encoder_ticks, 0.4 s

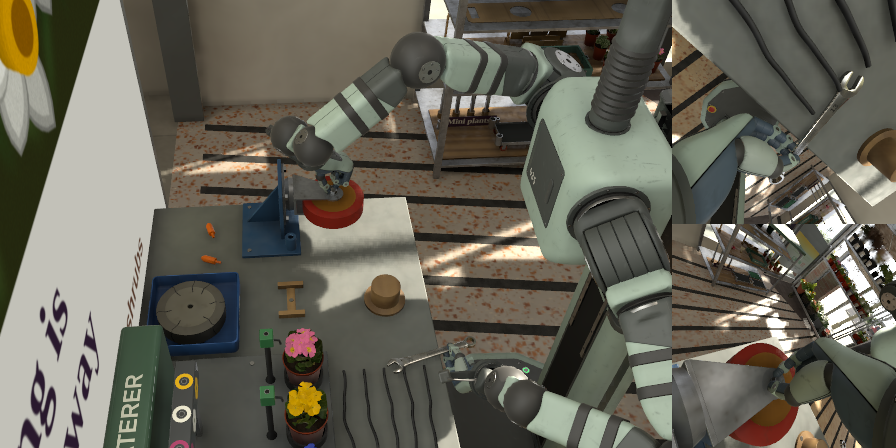R joints 117 -15 13 66 70 -81 109, 474 -169 118, 2 -1 -100, -90 -43 -1, 1, tips 12 29 104, 15 46 105, 6 38 53, -8 36 46. L joints 149 108 -5 136 43 4 38, 268 149 3, 22 -96 -15, 4 -15 99, 0, tips 13 -32 104, 20 -45 105, 6 -45 106, -8 -34 51. Torso joints 761. Base. Camera 523 860 1082, -4 -69 -72, -100 4 2
3377,1880,2201,2795,2842,1132,3288,1,12,29,104,15,46,105,6,38,53,-8,36,46,3743,3282,1993,3600,2532,2099,2475,0,13,-32,104,20,-45,105,6,-45,106,-8,-34,51,761,0,0,2048

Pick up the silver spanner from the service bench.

3350,1990,2273,2746,2847,1066,3555,2,12,28,104,14,48,105,6,38,53,-8,36,46,3742,3281,1994,3598,2531,2096,2474,0,14,-45,100,19,-38,102,5,-37,102,-8,-34,48,761,0,0,2048
